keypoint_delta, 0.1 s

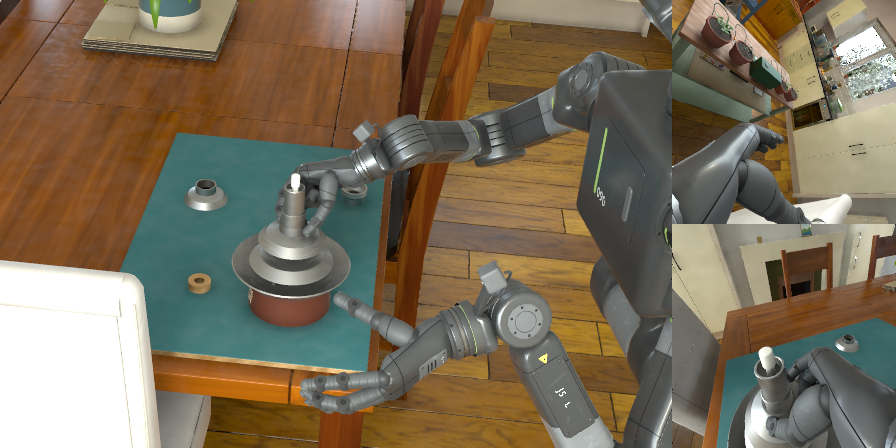R -4 1012 1518, -43 73 -53, -78 -1 63, 27, tips 14 16 124, 16 71 125, 7 45 62, -11 43 56, -22 42 51. L 44 827 992, -95 1 31, 28 -41 87, 96, tips 15 12 123, 21 -106 124, 4 -106 125, -13 -107 122, -28 -104 102. Base. Camera 1958, 4 55 83, 100 -6 0

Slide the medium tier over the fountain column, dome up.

R500499500504501498497501503t500499500i500501500m500500500r500500500l501499501 B500500500
